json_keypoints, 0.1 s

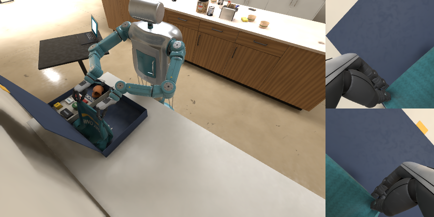R 675 -103 241, 51 0 -86, 86 1 51, 0, tips 12 36 125, 21 50 125, 3 52 126. L 675 115 241, 51 0 -86, -86 -1 -51, 0, tips 15 -35 125, 22 -49 125, 3 -49 127. Base. Camera 861 723 980, -50 -37 -78, -61 79 1
{"right": {"points": [614.7, -103.1, 344.1, 666.7, -103.0, 235.5, 684.0, -102.8, 245.6], "thumb": [12.1, 36.5, 124.5], "index": [21.0, 50.2, 125.5], "middle": [3.5, 52.3, 126.1]}, "left": {"points": [614.7, 115.5, 344.7, 666.7, 115.3, 236.1, 684.0, 115.5, 246.2], "thumb": [15.4, -34.8, 125.2], "index": [22.2, -48.7, 125.2], "middle": [3.5, -49.3, 126.7]}, "base": [0.0, 0.0, 0.000]}

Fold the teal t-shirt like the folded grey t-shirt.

{"right": {"points": [600.8, -103.3, 329.1, 647.7, -102.7, 218.2, 665.4, -102.6, 227.5], "thumb": [18.4, 66.8, 111.4], "index": [19.0, 30.8, 115.7], "middle": [4.8, 41.3, 120.2]}, "left": {"points": [600.0, 114.7, 328.8, 647.4, 115.3, 218.1, 665.1, 115.4, 227.5], "thumb": [18.9, -67.4, 111.0], "index": [18.6, -30.8, 116.5], "middle": [5.4, -36.8, 119.3]}, "base": [-0.1, 0.0, 0.000]}
